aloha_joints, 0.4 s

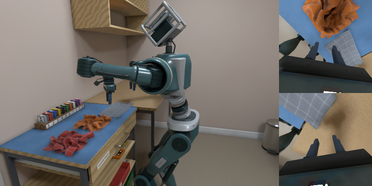R joints 97 69 -101 113 -92 82 -12, 426 -319 932, 8 0 -100, 83 -56 6, 44. L joints 103 31 -104 113 93 -78 -53, 407 87 945, 7 0 -100, 73 -69 6, 43. Torso joints 377. Base. Camera -217 1005 1303, 38 -88 -27, -92 -39 -2
[1.790, 0.549, -1.818, 1.973, 1.620, -1.363, -0.923, 0.39, 1.698, 1.203, -1.764, 1.966, -1.610, 1.426, -0.211, 0.40, 0.377, 0.000, 0.000, 0.000]

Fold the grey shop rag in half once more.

[1.784, 0.532, -1.814, 1.950, 1.620, -1.362, -0.959, 0.39, 1.696, 1.205, -1.764, 1.969, -1.614, 1.422, -0.211, 0.40, 0.377, 0.000, 0.000, 0.000]
